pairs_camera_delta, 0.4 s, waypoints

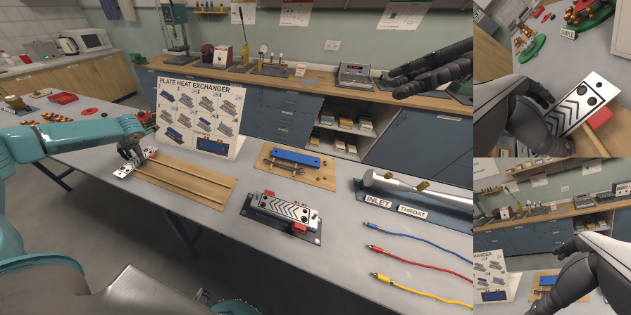R 235 -108 225, -67 15 73, 59 -50 64, 96, tips 15 -12 123, 21 106 124, 4 106 125. L -427 8 673, -1 72 70, 91 29 -28, 70, tips 15 -4 124, 21 -89 126, 4 -89 125. Base. Head 22 44. Camera 498, 0 -72 -69

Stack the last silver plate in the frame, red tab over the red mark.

L: position x=+0 y=+0 z=+0 rotation rx=+0.0 ry=+0.0 rz=-0.7 grip=-21 thumb thumb_x=+0 thumb_y=-12 thumb_z=+0 index index_x=+0 index_y=+11 index_z=+0 middle middle_x=+0 middle_y=+12 middle_z=+0 | base forward=+0 left=+0 turn_left=+0.0
